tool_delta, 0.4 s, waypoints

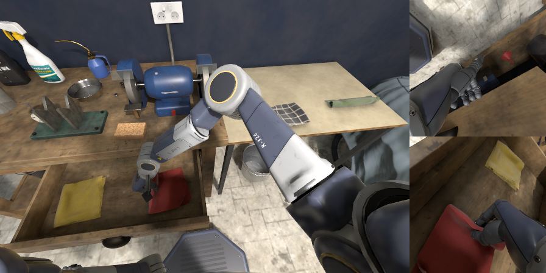R -205 652 219, 29 96 4, -95 29 -14, 0, tips 15 35 125, 20 50 125, 5 50 126, -13 48 122, -28 88 110. L -447 686 -11, -23 0 97, 0 -100 0, 0, tips 64 -96 80, 20 -33 103, 5 -36 101, -8 -31 95, -22 -29 72. Base. Head -8 53. Camera 1400, 0 80 60, 100 0 0

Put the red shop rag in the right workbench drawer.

R499599476497500500500t502526490i499486495m500493497r500500500l500501500 L500500500500500500500t500500500i500500500m500500500r500500500l500500500
